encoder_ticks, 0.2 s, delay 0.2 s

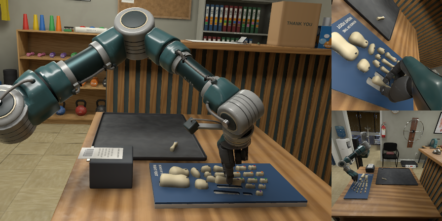R joints 140 46 78 95 -91 -84 -142, 102 -668 61, -2 -15 -99, 99 -13 0, 0, tips 15 35 124, 16 57 126, 6 44 66, -10 41 59, -21 41 53. Torso joints 502. Base. Camera -593 -414 413, 96 -12 -26, -11 -99 6
3643,2573,2938,3128,1017,1094,432,0,15,35,124,16,57,126,6,44,66,-10,41,59,-21,41,53,502,0,0,2048

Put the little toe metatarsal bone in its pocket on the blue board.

3640,2578,2946,3130,1021,1100,423,0,15,42,123,17,50,124,6,44,66,-10,41,59,-21,41,53,502,0,0,2048
